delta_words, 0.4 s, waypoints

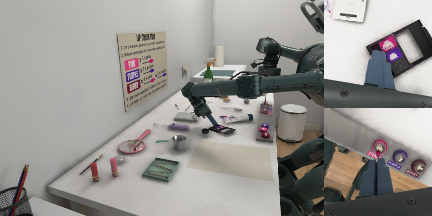R 530 318 1135, -5 100 -1, -27 0 96, 2. L 233 434 1007, 57 82 0, -1 0 -100, 0. Base. Camera 458, -2 32 95, 100 5 0

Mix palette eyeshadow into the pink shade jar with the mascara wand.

R right 3 down 12 away 3 tipaway 0 close 2 L down 7 tipaway 0 B500500500
